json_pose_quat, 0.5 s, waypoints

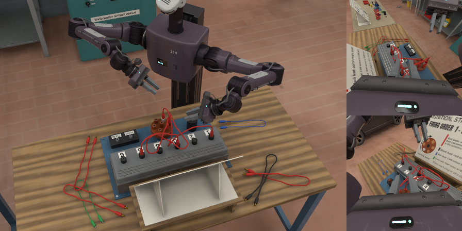R 383 66 362, -7 84 -54, 100 8 0, 23. L 457 271 363, 22 -79 -57, -96 -27 0, 23. Base. Camera 1429 689 1590, -58 -29 -76, -46 89 1
{"right": {"position": [0.383, 0.066, 0.362], "rotation": [0.354, -0.596, -0.644, -0.324], "gripper": 0.023}, "left": {"position": [0.457, 0.271, 0.363], "rotation": [0.281, 0.705, -0.535, 0.371], "gripper": 0.023}, "base": [0.000, 0.000, 0.000]}

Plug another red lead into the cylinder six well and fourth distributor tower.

{"right": {"position": [0.382, 0.066, 0.362], "rotation": [0.356, -0.594, -0.643, -0.328]}, "left": {"position": [0.457, 0.271, 0.362], "rotation": [0.280, 0.707, -0.535, 0.368]}, "base": [0.000, -0.026, 0.048]}
